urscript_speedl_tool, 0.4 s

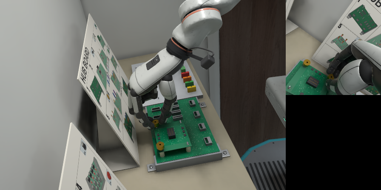R -49 495 590, -3 100 -1, -99 -3 -10, 12, tips 21 49 176, 34 82 178, 9 82 178, -14 59 85, -31 57 77. Camera 561, -10 57 82, 99 17 0

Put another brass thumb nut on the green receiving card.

speedl(in_tool([0.000, -0.001, 0.010, 0.00, 0.00, 0.00]), a=5)
rq_move(239)
set_thumb([0.002, -0.006, 0.002])
set_index([0.000, 0.000, 0.000])
set_middle([0.000, 0.003, 0.004])
set_ring([0.000, 0.000, 0.002])
set_little([-0.001, 0.000, 0.002])
